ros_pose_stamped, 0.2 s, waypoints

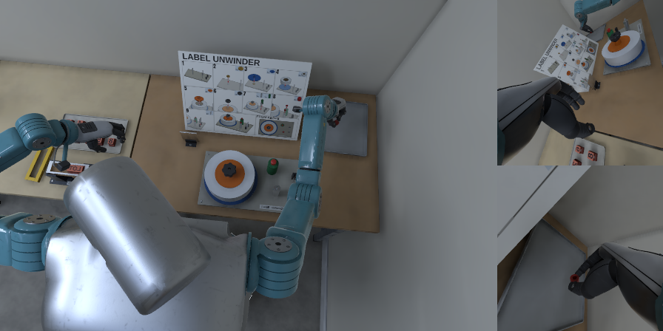R 571 -453 69, -20 -32 -93, 85 -53 0, 6, tips 16 32 124, 15 60 126, 7 44 67. L 356 257 203, 0 1 -100, -67 75 0, 43, tips 15 -18 124, 21 -76 126, 4 -75 126. Base. Camera 34 -185 1077, 32 3 -95, 10 -100 0
right_pose: {position: {x: 0.5709, y: -0.4528, z: 0.0689}, orientation: {x: 0.860, y: 0.473, z: -0.168, w: 0.095}}
right_gripper: {position: 0.0055}
right_thumb: {thumb_x: 0.0159, thumb_y: 0.0316, thumb_z: 0.1242}
right_index: {index_x: 0.0155, index_y: 0.0603, index_z: 0.1255}
right_middle: {middle_x: 0.0066, middle_y: 0.0440, middle_z: 0.0671}
left_pose: {position: {x: 0.3562, y: 0.2569, z: 0.2031}, orientation: {x: -0.357, y: 0.934, z: 0.002, w: 0.003}}
left_gripper: {position: 0.0428}
left_thumb: {thumb_x: 0.0148, thumb_y: -0.0178, thumb_z: 0.1244}
left_index: {index_x: 0.0212, index_y: -0.0758, index_z: 0.1255}
left_middle: {middle_x: 0.0038, middle_y: -0.0754, middle_z: 0.1259}
base: {forward: 0.0000, left: 0.0000, turn_left: 0.000}

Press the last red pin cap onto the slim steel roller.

right_pose: {position: {x: 0.5555, y: -0.4473, z: 0.0599}, orientation: {x: 0.824, y: 0.502, z: -0.225, w: 0.136}}
right_gripper: {position: 0.0000}
right_thumb: {thumb_x: 0.0154, thumb_y: 0.0353, thumb_z: 0.1232}
right_index: {index_x: 0.0166, index_y: 0.0558, index_z: 0.1243}
right_middle: {middle_x: 0.0065, middle_y: 0.0438, middle_z: 0.0676}
left_gripper: {position: 0.0423}
left_thumb: {thumb_x: 0.0149, thumb_y: -0.0178, thumb_z: 0.1244}
left_index: {index_x: 0.0210, index_y: -0.0753, index_z: 0.1255}
left_middle: {middle_x: 0.0038, middle_y: -0.0755, middle_z: 0.1258}
base: {forward: 0.0001, left: -0.0001, turn_left: 0.000}
